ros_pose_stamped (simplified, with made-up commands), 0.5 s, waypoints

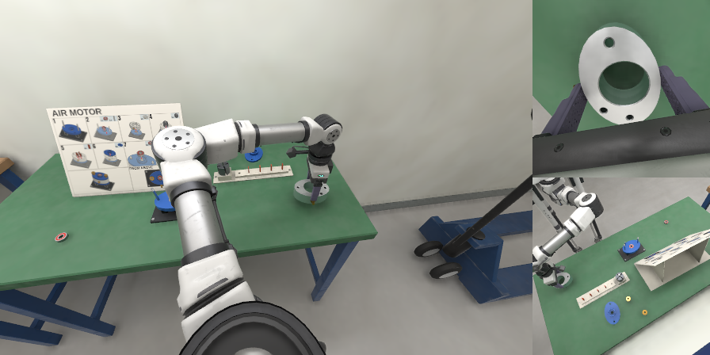R 683 -244 66, 0 0 -100, 98 -19 0, 84. Camera 252 -14 547, 72 -12 -69, -16 -99 0
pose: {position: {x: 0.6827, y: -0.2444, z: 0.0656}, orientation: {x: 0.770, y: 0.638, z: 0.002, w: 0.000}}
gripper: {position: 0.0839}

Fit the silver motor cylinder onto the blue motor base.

pose: {position: {x: 0.6953, y: -0.0636, z: 0.1317}, orientation: {x: 0.747, y: 0.665, z: -0.001, w: 0.002}}
gripper: {position: 0.0741}
